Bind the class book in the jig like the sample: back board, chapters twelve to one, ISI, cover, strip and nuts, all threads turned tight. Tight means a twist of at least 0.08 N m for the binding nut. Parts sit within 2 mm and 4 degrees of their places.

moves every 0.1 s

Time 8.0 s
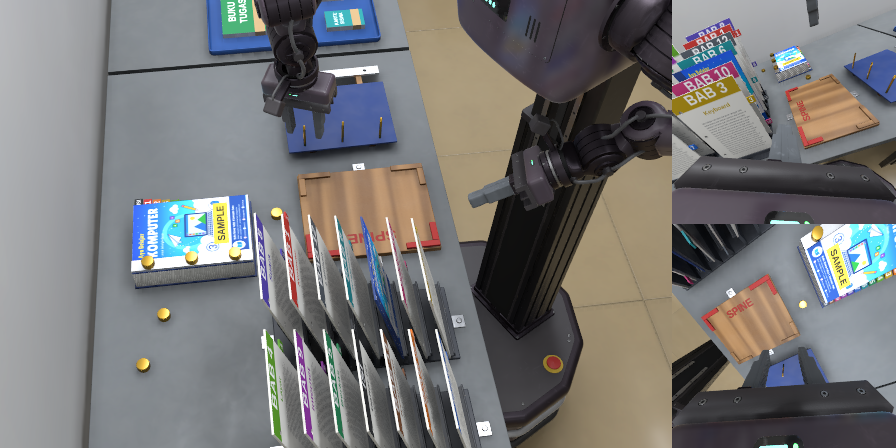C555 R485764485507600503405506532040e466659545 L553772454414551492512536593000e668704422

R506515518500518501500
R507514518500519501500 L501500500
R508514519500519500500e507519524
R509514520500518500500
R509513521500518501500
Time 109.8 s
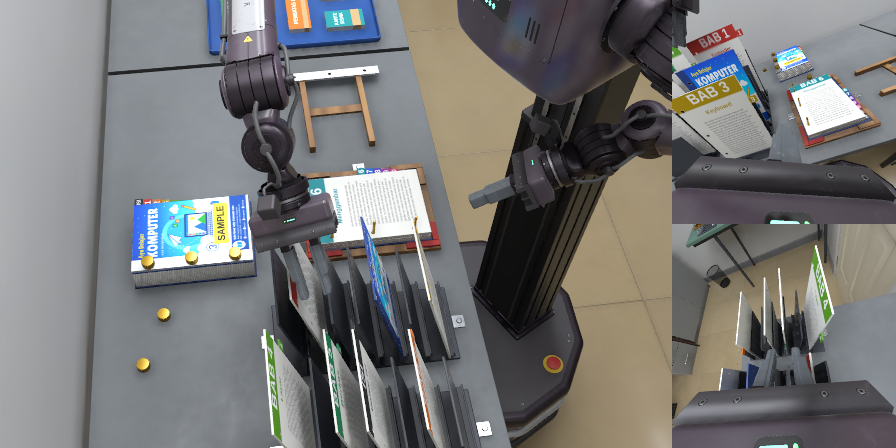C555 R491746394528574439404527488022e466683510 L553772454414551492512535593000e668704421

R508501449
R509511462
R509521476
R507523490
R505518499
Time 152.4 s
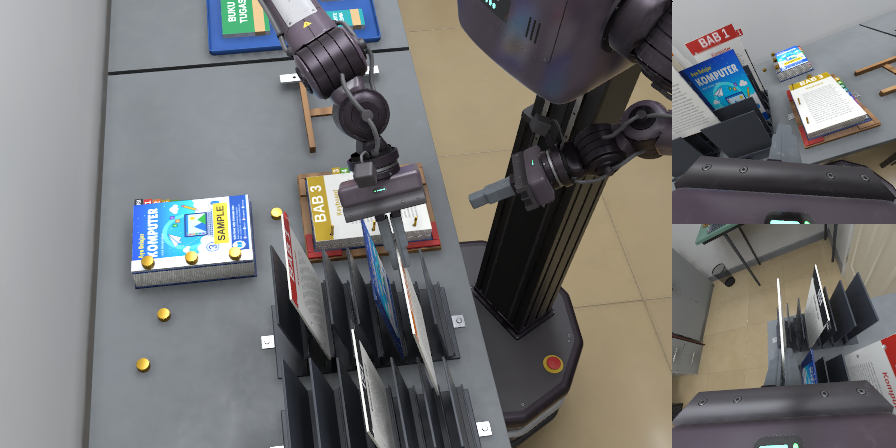C555 R520740405527574438404525488003e468693514 L553772454414551492512535593000e668704421

R494500554
R494500554
R494500554
R492501554500497499500
R490501553499494499500
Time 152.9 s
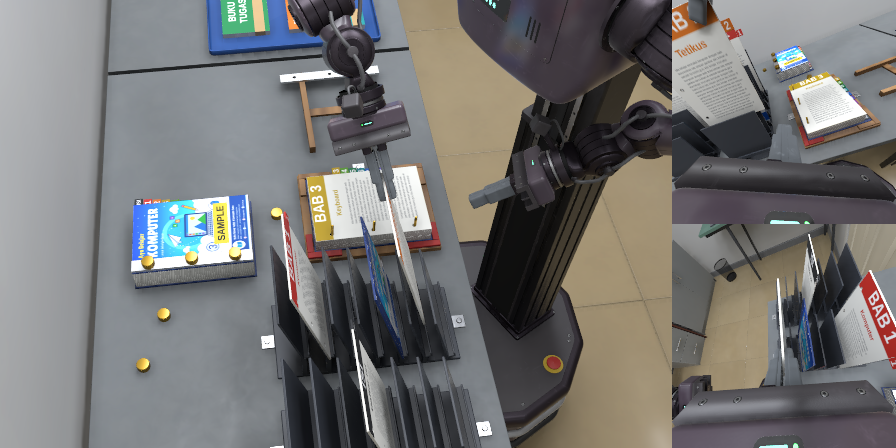C555 R516740431528574439404526488003e468690546 L553772454414551492512535593000e668704421

R488502552497491500500
R485502551497488500500
R482503550497488499500
R481504547497489499500
R480506541499491495500
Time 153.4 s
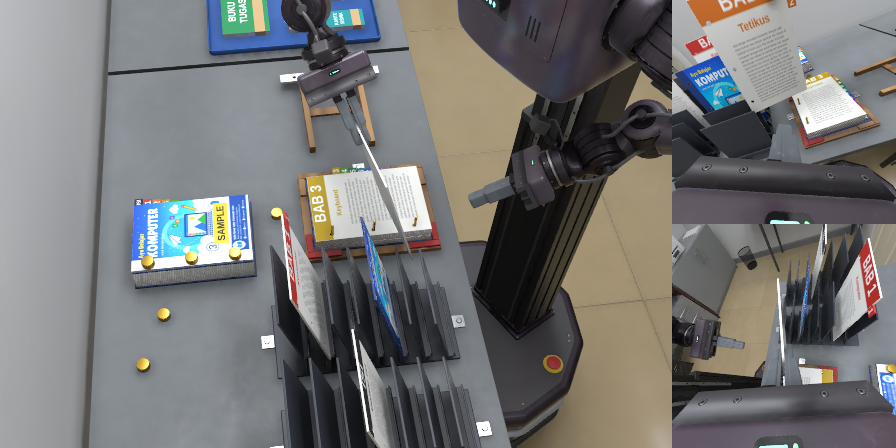C555 R508742460540571441409526469003e481678576 L553772454414551492512535593000e668704421

R481509533502495491500
R484512519504499487500
R488512507506502484500
R490512503507503483500
R490512503508503484500
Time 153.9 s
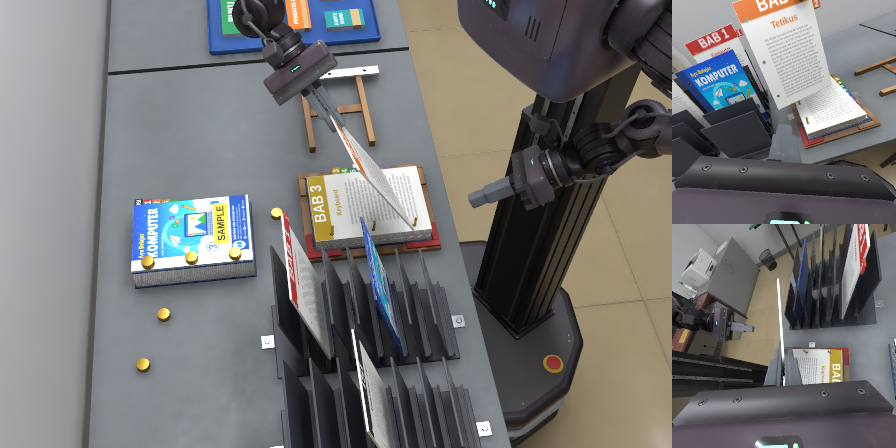C555 R498748472559561447420550468003e482679576 L553772454414551492512535593000e668704421

R490512503507504484500
R490511503507504484500e489508484
R491513504507503484500
R492515504507503484500
R495518505507504484500
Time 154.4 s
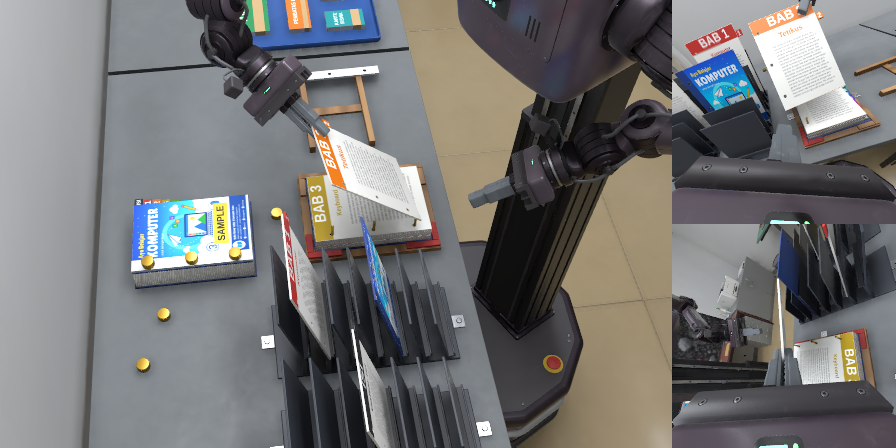C555 R492755474573547451439577481003e476685567 L553772454414551492512535593000e668704421

R497521507507504484500
R500525509507503484500
R501527509507503484500
R501528509507504484500
R502528510507504484500
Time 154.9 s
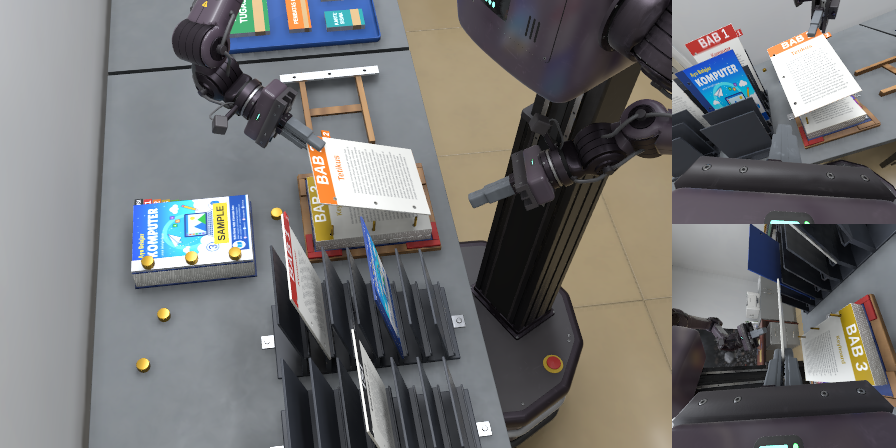C555 R491770479582528450465594496003e473695556 L553772454414551492512535593000e668704421

R503528510507503483500
R502529509507503483500
R500529508507504485500
R500528508506503487500
R501524506503502491500
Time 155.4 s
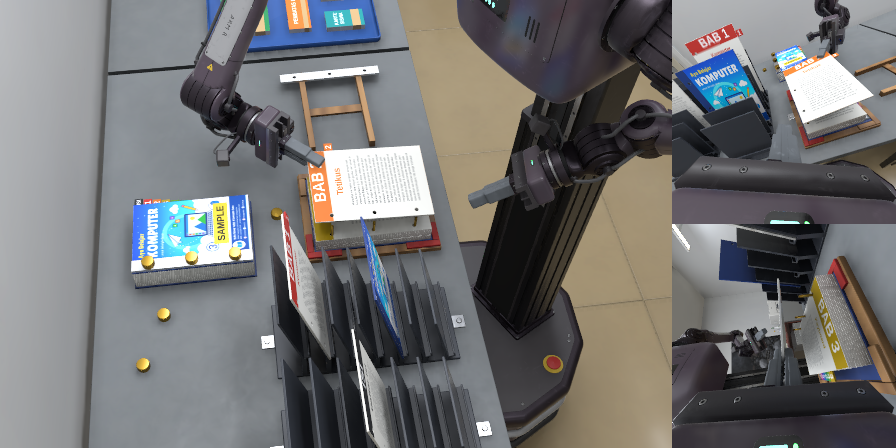C555 R491786484584509447495599510003e473706533 L553772454414551492512535593000e668704421

R502518503501501496500
R502509502501500499500
R501502501
hold
hold
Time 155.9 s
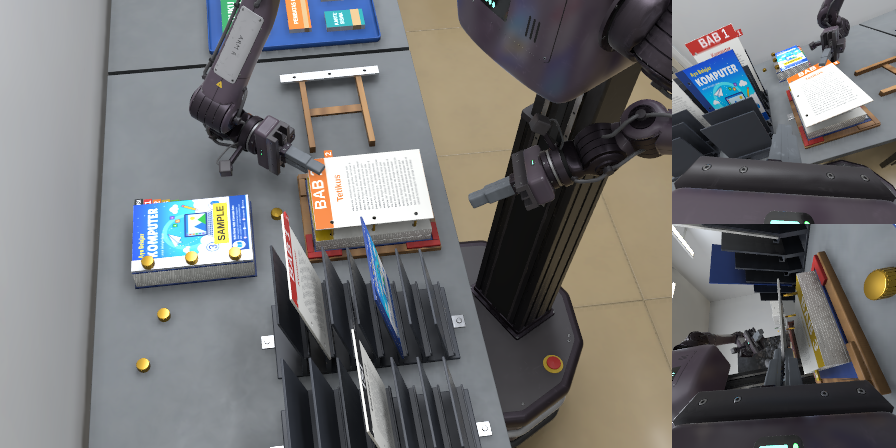C555 R491791485584507447499599511003e475711529 L553772454414551492512535593000e668704421

hold
hold
R502499499
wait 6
R501500499
R501501499499500499500
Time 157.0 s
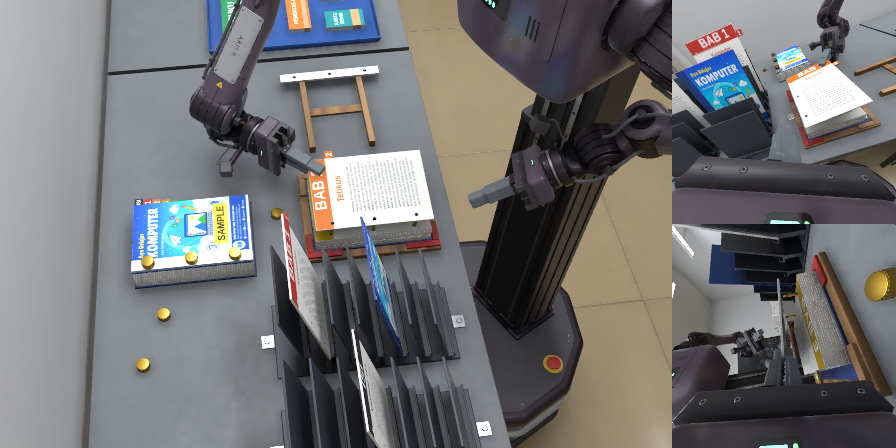C555 R491791484584507447499599511003e475711529 L553772454414551492512535593000e668704421

R501503500
R502505500501500500500
R502505500503500500500
R501504499505500501500e499499503
R501504499507500501500
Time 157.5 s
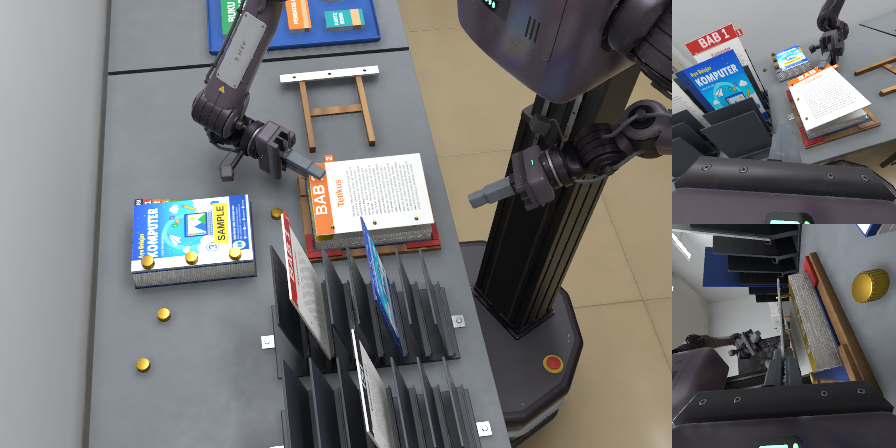C555 R492794484584509447499599515003e476712528 L553772454414551492512535593000e668704421

R500503499506500501500
hold
R501500500501500500500
hold
hold
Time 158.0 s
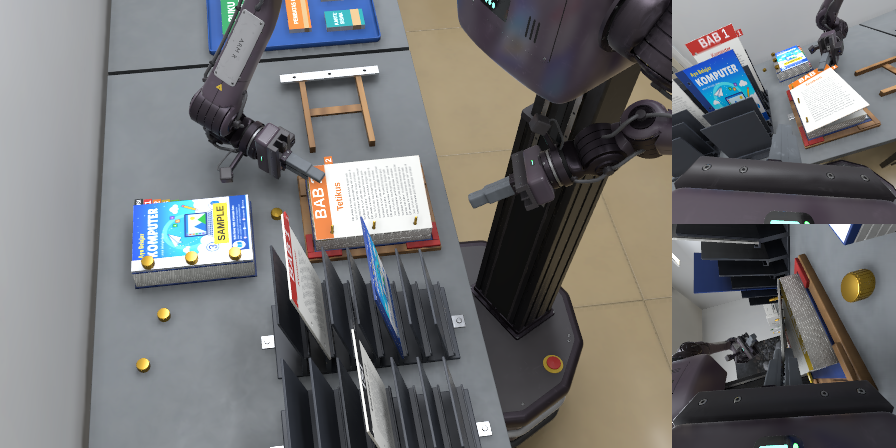C555 R491795484584513448498598521003e476712528 L553772454414551492512535593000e668704421

R502499500500500500519
hold
hold
hold
hold
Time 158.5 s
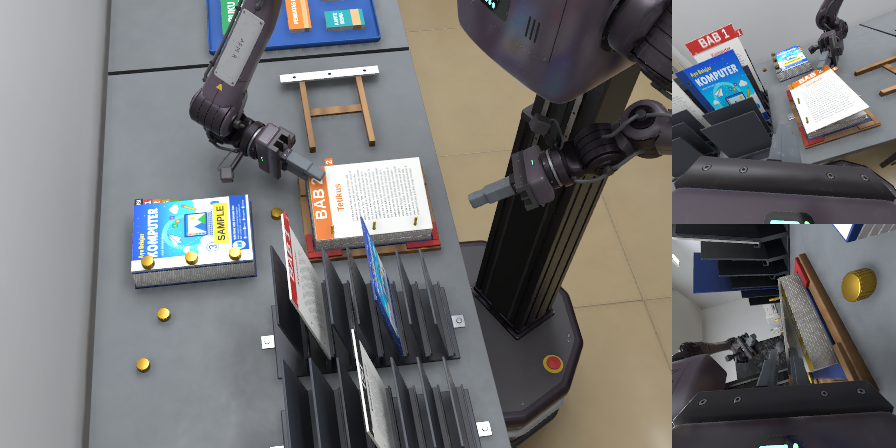C555 R492795484584513448498598521021e476712528 L553772454414551492512535593000e668704421

hold
R500499501
R494498504
R486497509
R476494515
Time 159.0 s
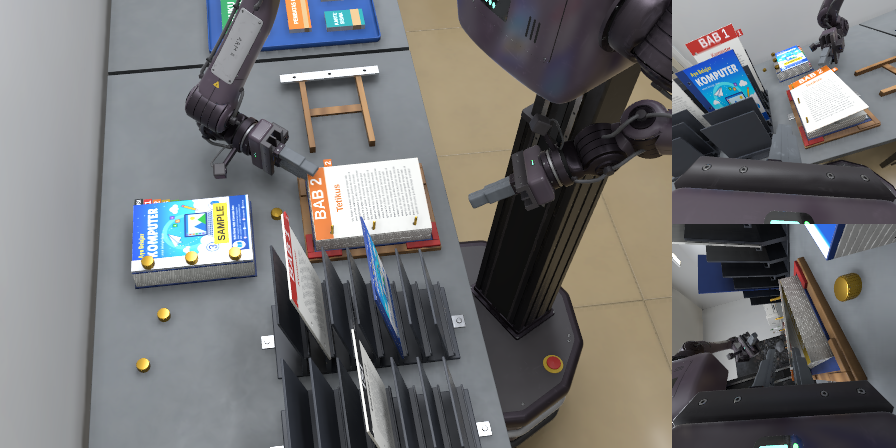C555 R487794486584513448498598521022e476711528 L553772454414551492512535593000e668704421

R468489520500500502500e494490507
R471477516499500508500
R482466509498500513500
R493466495496499516500
R499472484495498517500
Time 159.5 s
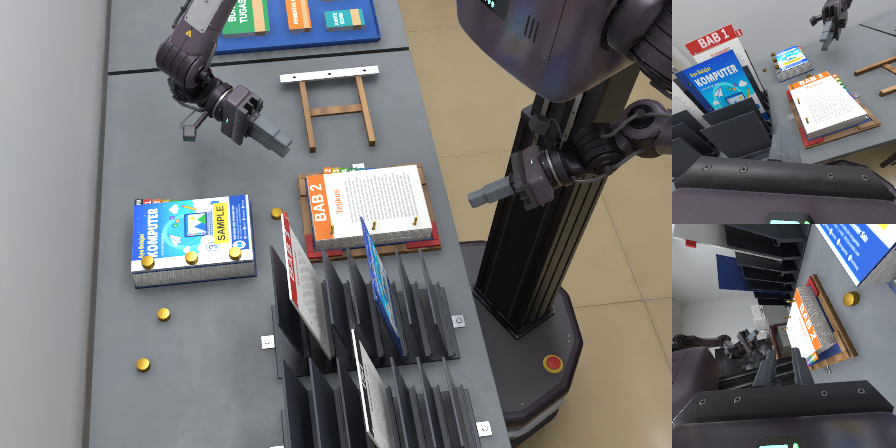C555 R476781490580528447478596517022e469695541 L553772454414551492512536593000e668704421

R501477477495498517500
R501479475495498517500
R501480474495498517500
R500480474495498517500
R500479475495498517500
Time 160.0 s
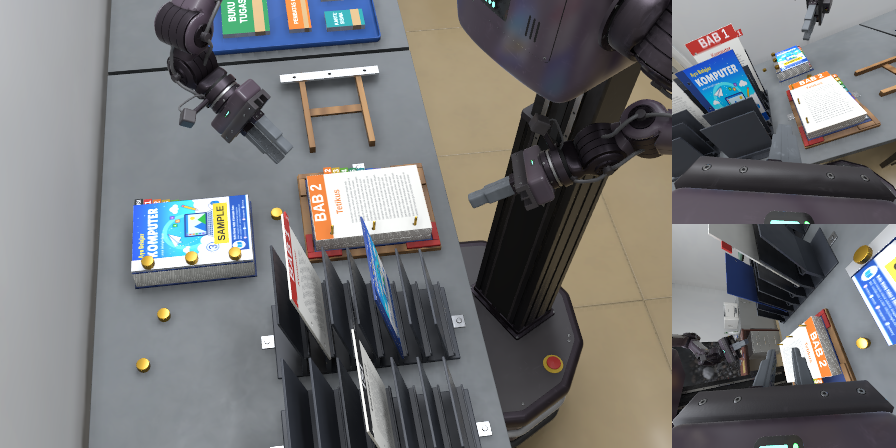C555 R476771477571546447450586508022e471686556 L553772454414551492512535593000e668704421

R501479475495498517500
R501479475495498517500
R501479475495498517500
R500479474495498517500
R500480474495498517500
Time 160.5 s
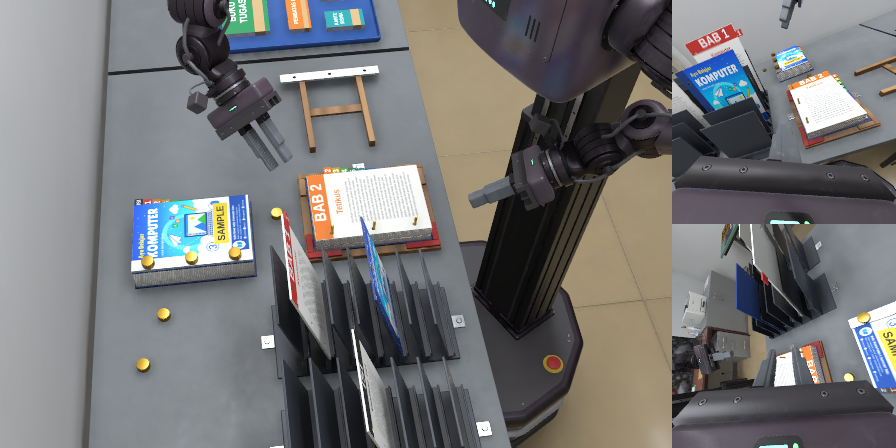C555 R475758462554564444422563497022e472681561 L553772454414551492512536593000e668704421

R500479475495498517500
R500479475495498517500
R500478474495498517500
R501479472495498517500
R502481464496499515500
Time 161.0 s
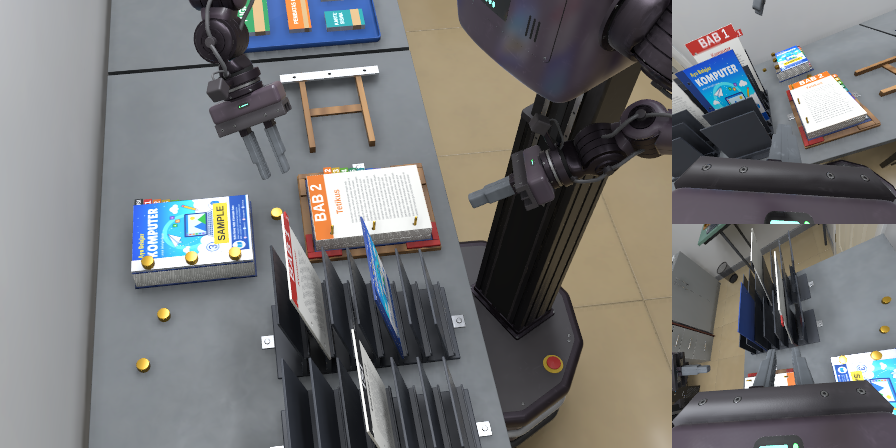C555 R474747447533573440407534490022e471678560 L553772454414551492512536593000e668704421

R504485456497499512500
R506492451498499507500
R508500452e488503456
R509512464
R510521479
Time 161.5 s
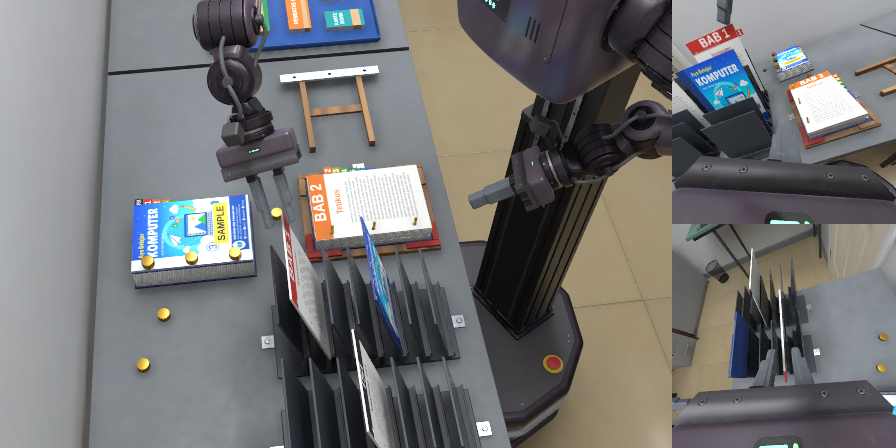C555 R478748423528574439404526488022e465679540 L553772453414551492512535593000e668704422

R509522493
R506516500
R503508502
hold
R501500501
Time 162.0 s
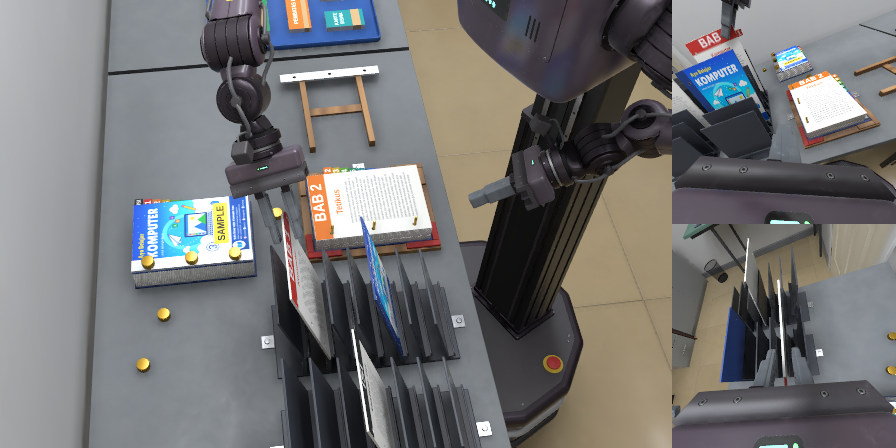C555 R480754422528574439404526488022e465683537 L553772454414551492512535593000e668704421

hold
R501500501500500500478
hold
hold
hold
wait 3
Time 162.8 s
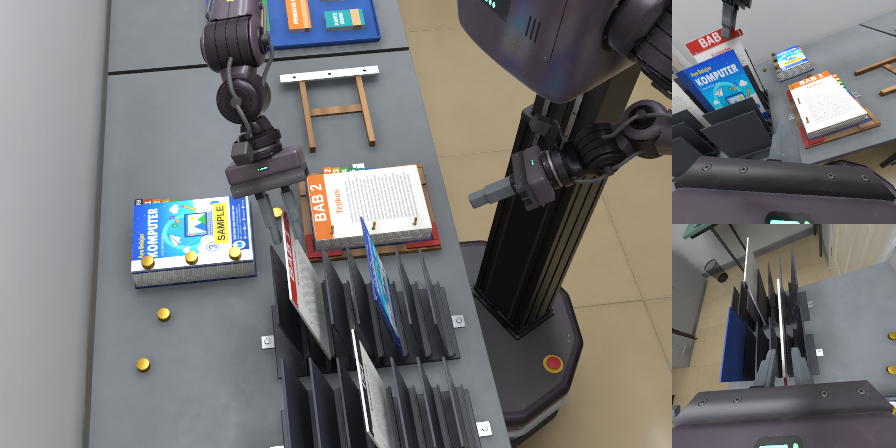C555 R480754422528574439404526488014e465683538 L553772454414551492512535593000e668704421

hold
hold
hold
R501498500
R499492500
R497486500
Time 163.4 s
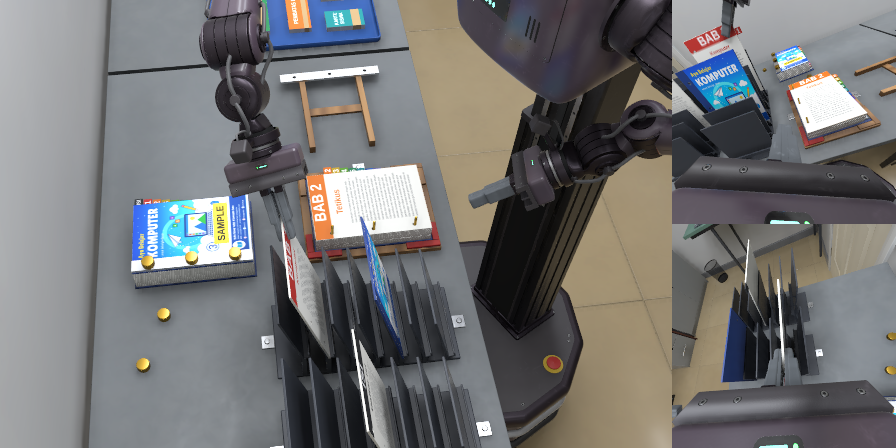C555 R479753422528574439404526488003e465683538 L553772454414551492512535593000e668704421

R497484500
R497485500
R499490500
R500496500
hold
hold
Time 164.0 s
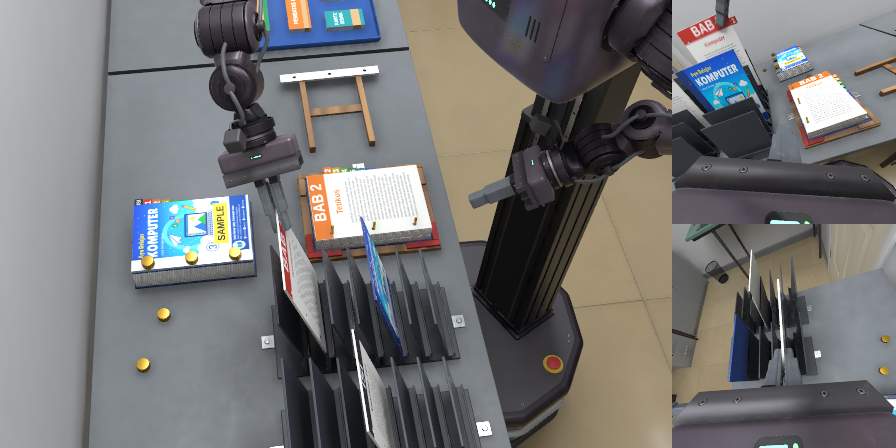C555 R478747422528574439404526488003e464680538 L553772454414551492512535593000e668704421

R506494502
R511489507
R506491524
R498496542
R495499552
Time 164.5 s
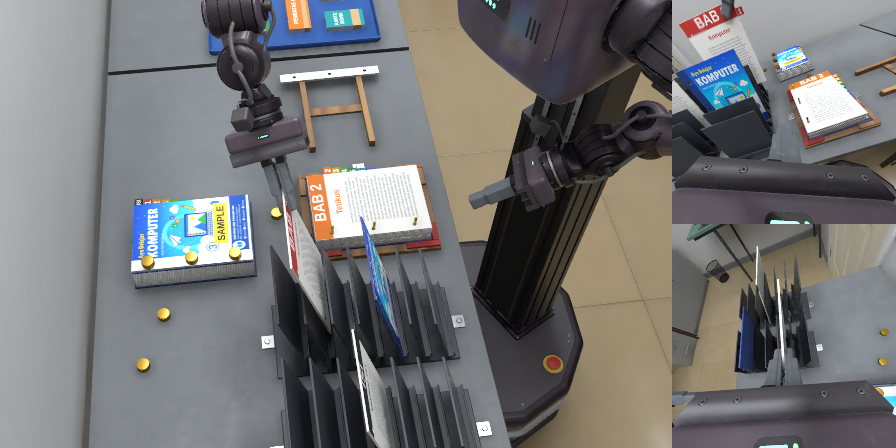C555 R480744432527574439404526488003e466679548 L553772453414551492512535593000e668704421

R494500554
R494500553
R495500552
R495501550501500497500
R496503546501500494500
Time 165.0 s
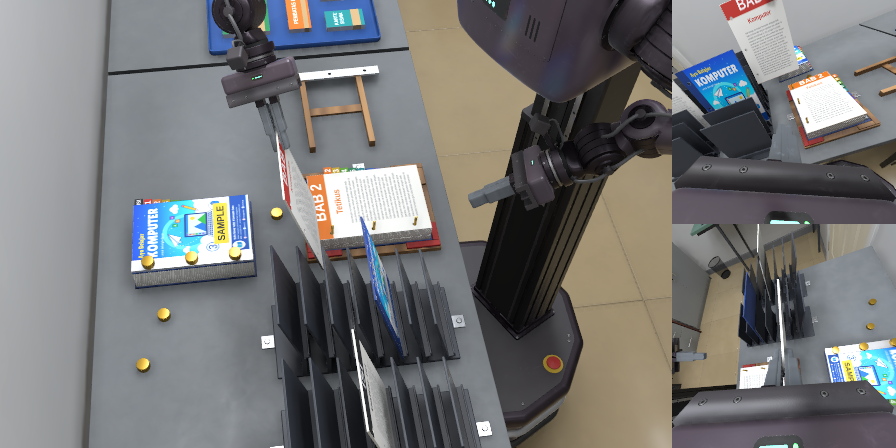C555 R476744461529574439405528489003e479675573 L553772454414551492512536593000e668704421

R499507531502500489500
R501510515504501484500
R501510505504501482500
R502510504504501482500
R502510505504501483500
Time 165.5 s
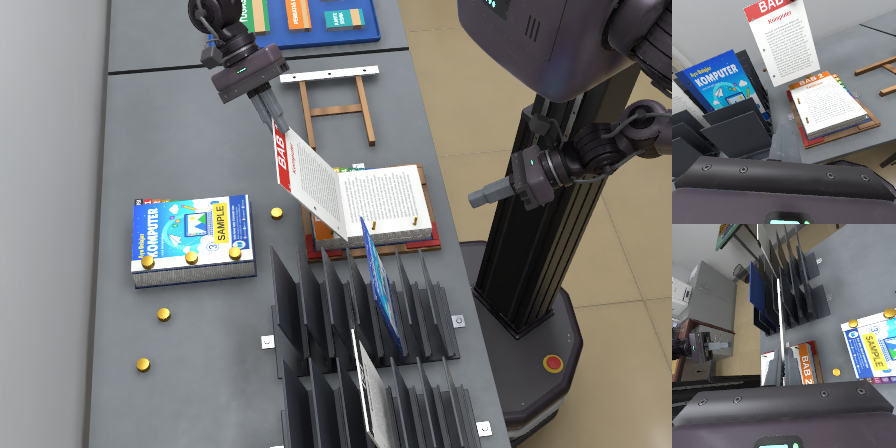C555 R476750471548566442416554492003e479676573 L553772454414551492512535593000e668704421

R503509507504501483500e490504486
R504511507503501483500
R504512507503501483500
R507517507504501482500
R509520507504501482500
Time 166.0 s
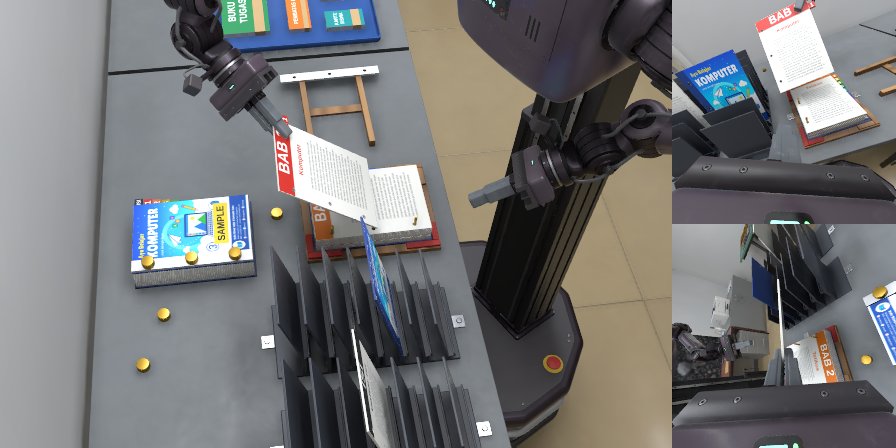C555 R477757475567550445439579498003e474680565 L553772454414551492512536593000e668704421

R513524508504501483500
R515527509504501483500
R516529510504501482500
R516530510504501482500
R516530510503501483500
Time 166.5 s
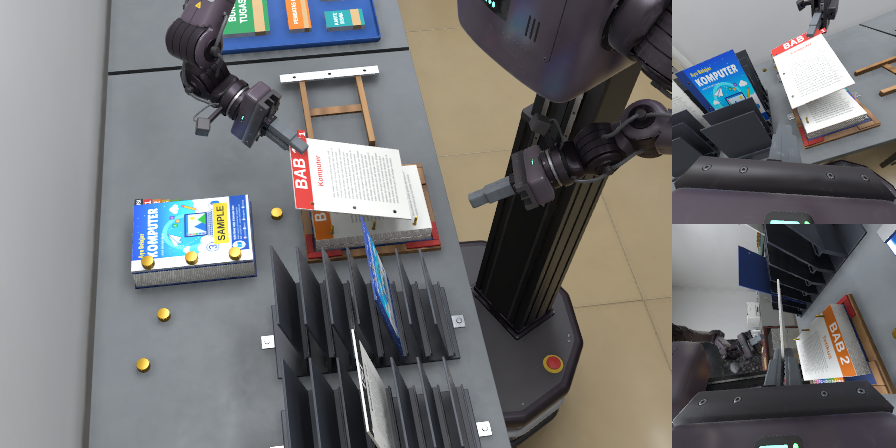C555 R485772480580528447470595505003e471691553 L553772454414551492512536593000e668704421

R515530509503500483500
R515531509504500483500
R513529508504501485500
R509524505502501490500
R505518502
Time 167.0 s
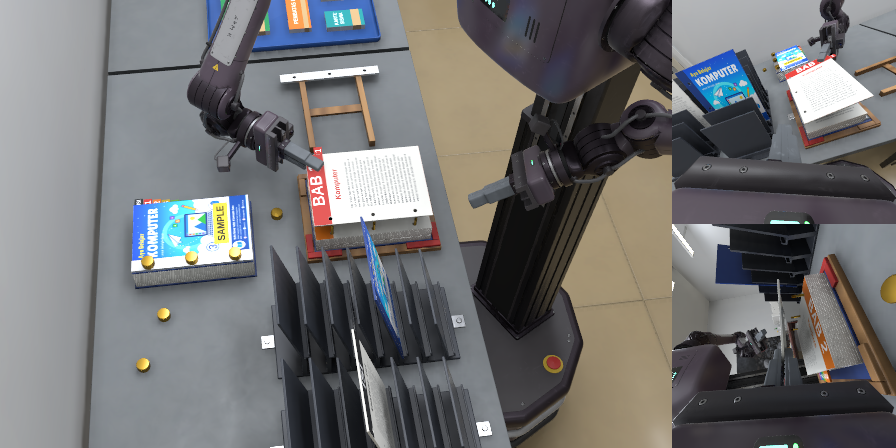C555 R491788484584507447498599511003e473707535 L553772454414551492512535593000e668704421

R503510501
R501502501500500500500
hold
R501499500
hold
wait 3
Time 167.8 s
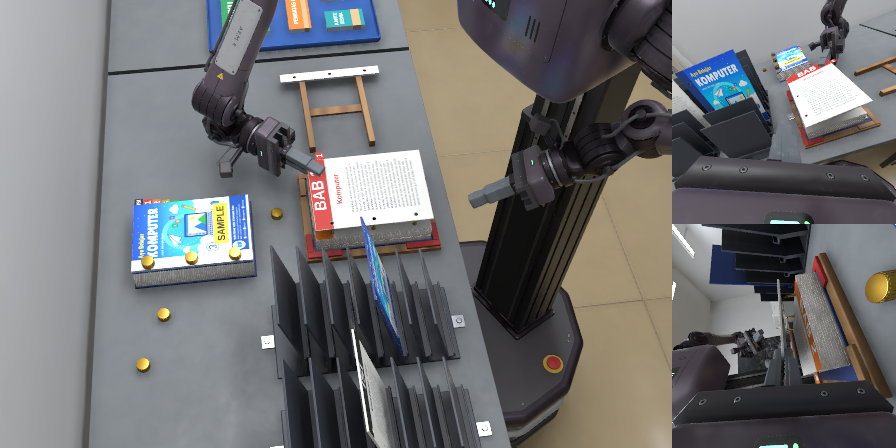C555 R491791484584507447499599511003e475709533 L553772454414551492512535593000e668704421

R501500500500500499500
R502501499
R502503499
R501504499501500500500
R501504500503500500500
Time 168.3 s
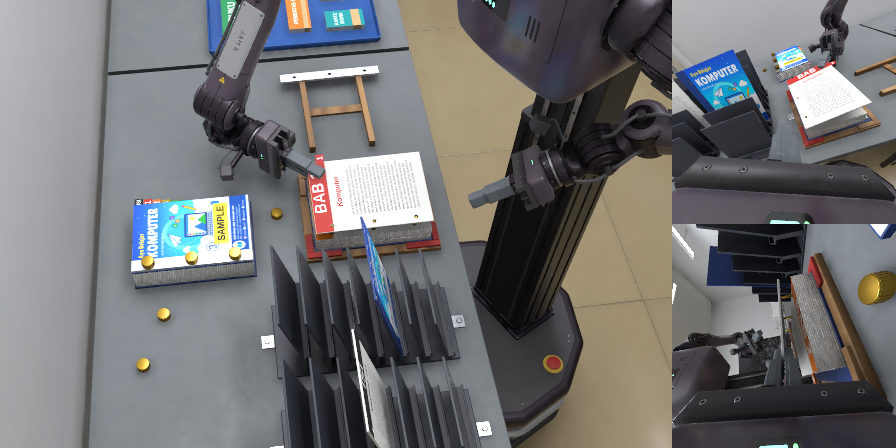C555 R492793484584506447500599511003e475711532 L553772454414551492512535593000e668704421

R502503500505500501500
R501502499507500501500
R501501499506500501500
R501501499503500501500
R501500500501500500500
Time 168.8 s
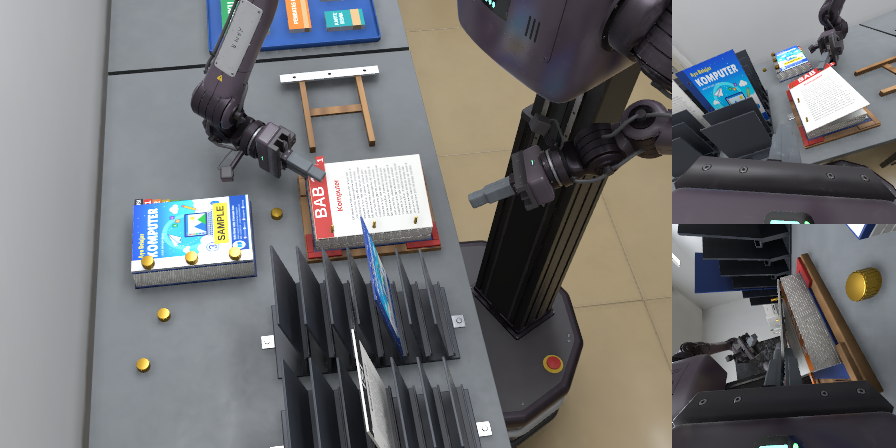C555 R492794483584513448498598521003e475710533 L553772454414551492512535593000e668704421

hold
hold
R501499500500500500519
hold
hold
hold
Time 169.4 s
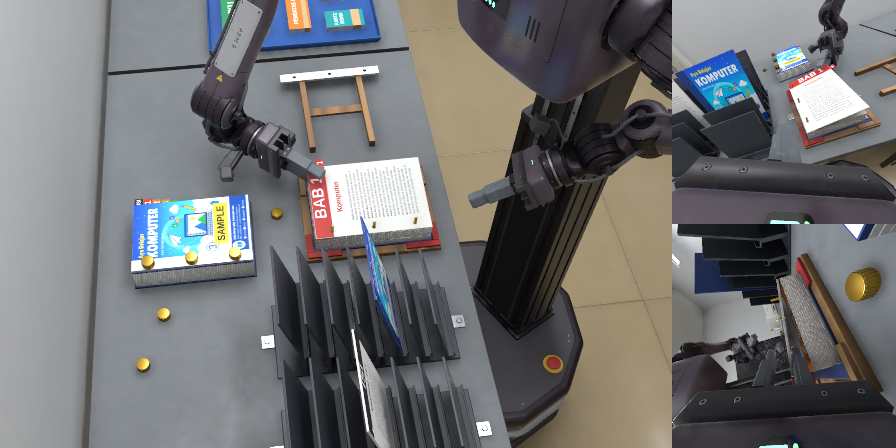C555 R492794483584513448498598521022e475710533 L553772454414551492512535593000e668704421

hold
hold
R498498503
R491497507
R479494513
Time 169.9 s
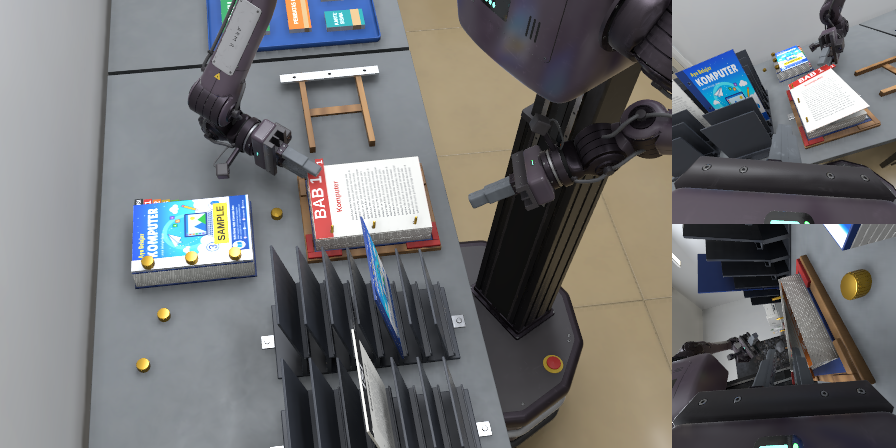C555 R488794485584513448498598521022e474709532 L553772454414551492512535593000e668704421

R468491519500500501500
R468481518499500506500
R479468511498500512500
R494465499497500516500
R506472486496498518500
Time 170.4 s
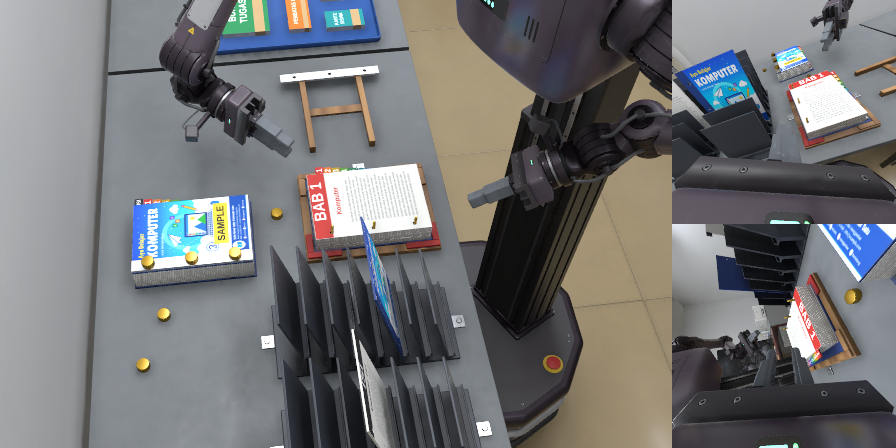C555 R477781490580527447479596518022e469694543 L553772454414551492512536593000e668704421

R512478478495497519500
R512480475495497519500
R511481475495497518500
R510481474494498518500e508492523
R511481475494498518500
